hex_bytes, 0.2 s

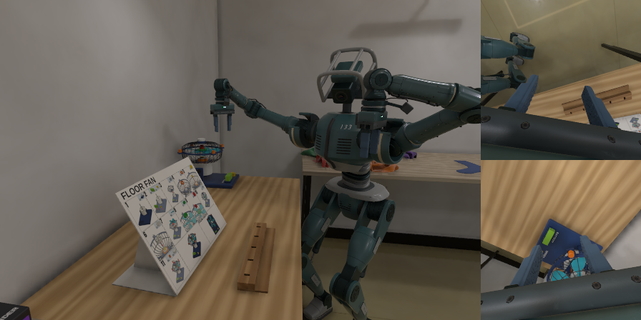R -86 178 1411, 1 100 0, -85 1 -52, 58. L 387 177 850, -1 100 0, -68 0 -73, 68. Base. Camera 507, 0 23 97, 100 0 0

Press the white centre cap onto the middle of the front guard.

done
